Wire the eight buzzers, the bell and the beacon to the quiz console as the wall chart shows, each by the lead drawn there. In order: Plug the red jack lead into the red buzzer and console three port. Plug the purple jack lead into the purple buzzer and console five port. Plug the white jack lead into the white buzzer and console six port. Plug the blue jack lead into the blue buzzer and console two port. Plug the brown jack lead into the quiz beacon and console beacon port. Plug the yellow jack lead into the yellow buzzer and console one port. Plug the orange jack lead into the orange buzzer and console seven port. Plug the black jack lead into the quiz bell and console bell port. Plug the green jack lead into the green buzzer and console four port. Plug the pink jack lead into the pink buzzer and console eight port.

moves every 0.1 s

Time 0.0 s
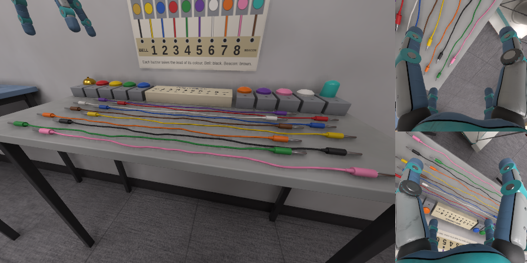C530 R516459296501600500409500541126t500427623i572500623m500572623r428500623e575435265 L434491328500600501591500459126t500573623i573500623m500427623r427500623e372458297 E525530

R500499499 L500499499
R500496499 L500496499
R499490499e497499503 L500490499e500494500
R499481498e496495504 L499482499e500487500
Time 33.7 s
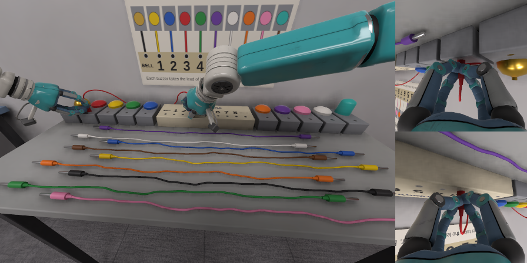C535 R495554357468572562415449515004t500497619i506500621m500514621r486500621e575494296 L398554365548566557416554508004t500503620i506500621m500486621r485500621e371491268 E500535

Rt500515488i472500475m500472479r528500479 Li476500482m500524484r523500485
Rt500517486i469500472m500469476r531500476 Lt500484487i473500477m500527480r527500481
Rt500512492i478500483m500478486r523500486 Lt500488492i480500486m500520488r519500489
Rt500503499i494500497m500494498r506500498 Lt500497498i495500497m500505498r505500498
Rt500499500i501500500m500501500r499500500 Lt500501500i501500500m500499500r499500500
Rt500497500i502500500m500502500r498500500 Lt500502500i502500500m500497500r498500500
Rt500497499i502500499m500502499r497500499 L501500500t500503500i503500500m500497500r497500500
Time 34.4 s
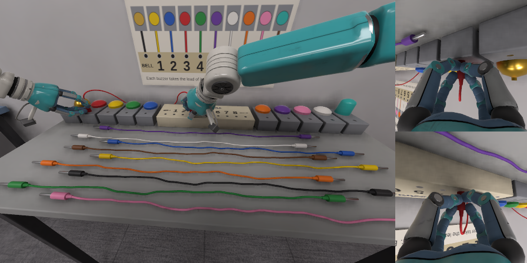C535 R495554357468572562415450515010t500494620i509500622m500518622r483500622e575494296 L398554365548566557416554508010t500506621i509500622m500483622r483500621e371491268 E500535

Rt500493500i506500499m500504499r495500499 Lt500507500i506500500m500495500r495500500
R500499500t500487503i512500501m500511501r489500501 Lt500514501i512500500m500488501r488500501
Rt500486503i512500501m500513501 Lt500514502i512500501m500488501r486500501
Rt500489503i510500502m500509502r495500502 Lt500510502m500494501r492500501
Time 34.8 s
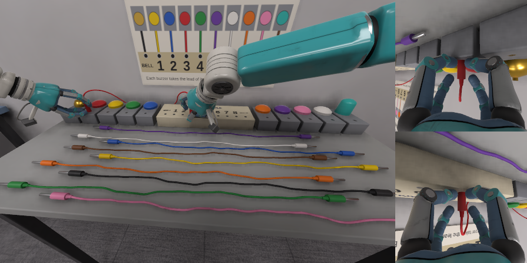C535 R495554357468572562415450515032t500482621i519500622m500528622r474500622e575495295 L399554366548566557416554508032t500517621i518500622m500473623r472500622e371491268 E500535

Rt500493502i506500501m500501501r501500501 Lt500508502i508500502m500501501r500500501
R500499498t500494502i504500501m500495501 L498499498t500508502i507500501m500504500r505500500
R502496496t500493502i504500501r503500500 L497497496t500508502i507500501m500504500r506500500
R504491492t500493502 L494493492t500508502i506500501r504500500
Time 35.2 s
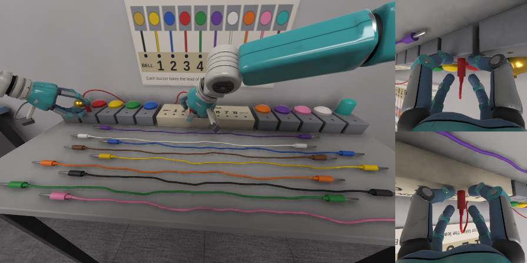C535 R495553356468572562415450515034t500477623i524500623m500525623r476500623e576494295 L398553365548566557416554508034t500523622i525500623m500476623r475500623e370490267 E500535

R506484487t500494502i501500500e514490502 L489487487t500507502i501500500
R508478483t500499500e517486502 L486480483t500504501i498500500
R508473479t500502499 L487475481t500498500
R506471479 L489472480t500496499
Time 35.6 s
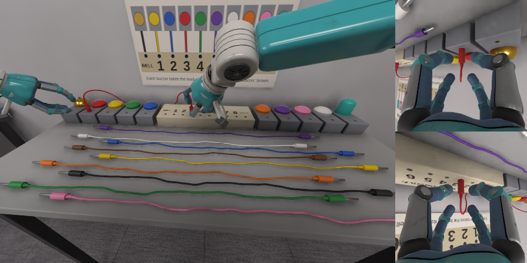C535 R498544349468572562415450515036t500475623i524500623m500524623r476500623e582489296 L393545358548566557416554508037t500527624i525500623m500476623r476500623e364484261 E500535

R503471479 L492471480
R501472482t500501500 L495473482
R500479487 L498479487t500499500
R499487492 L500487492
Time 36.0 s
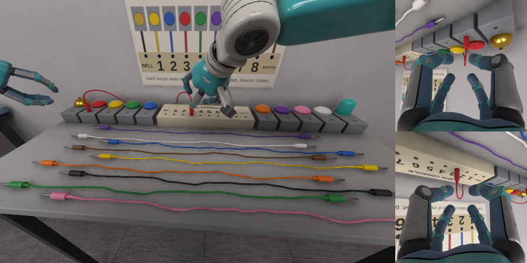C535 R499535342468572562415450515034t500476623i524500623m500524623r476500623e586484297 L391535351548566557416554508034t500524623i524500623m500476623r476500623e359476253 E500535

R499493497 L500493496
R500497499
hold
hold
hold
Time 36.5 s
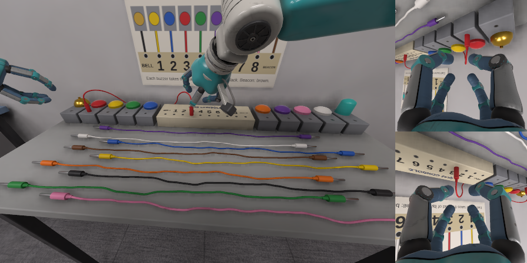C535 R499534342468572562415450515034t500476623i524500623m500524623r476500623e587483297 L391534351548566557416554508034t500524623i524500623m500476623r476500623e359475252 E500535

R502499499499498498500t500498500i502500500m500502500r498500500 L501499500499501502500t500502500i502500500m500498500r498500500
R505499499497496496500t500490500i510500500m500510500r490500500 L502499500498503505500t500510500i510500500m500489500r489500500
R509499500495494493500t500482500i518500500m500518500r481500500 L504499500496506509500t500519500i519500500m500481500r481500500
R513499499493492490500t500476500i525500500m500525500r475500500 L504499500495508512500t500525500i525500500m500475500r475500500e506489513
